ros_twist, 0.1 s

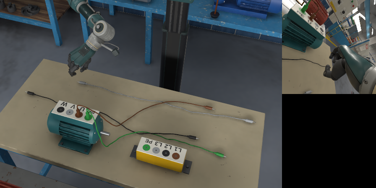R 519 -325 180, 8 -35 -93, 89 -39 22, 14, tips 18 27 107, 18 68 107, 6 43 74, -10 40 66, -22 39 60. Base. Camera 1405 207 1163, -64 -18 -75, -27 96 0

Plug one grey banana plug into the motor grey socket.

twist: {linear: {x: -0.102, y: -0.042, z: -0.120}, angular: {x: -0.55, y: 0.35, z: 0.28}}
gripper: {position: 0.014}
thumb: {thumb_x: 0.000, thumb_y: 0.000, thumb_z: 0.000}
index: {index_x: 0.000, index_y: 0.000, index_z: 0.000}
middle: {middle_x: 0.000, middle_y: 0.000, middle_z: 0.000}
ring: {ring_x: 0.000, ring_y: 0.000, ring_z: 0.000}
little: {little_x: 0.000, little_y: 0.000, little_z: 0.000}
cmd_vel: {linear: {x: 0.000, y: 0.000}, angular: {z: 0.00}}
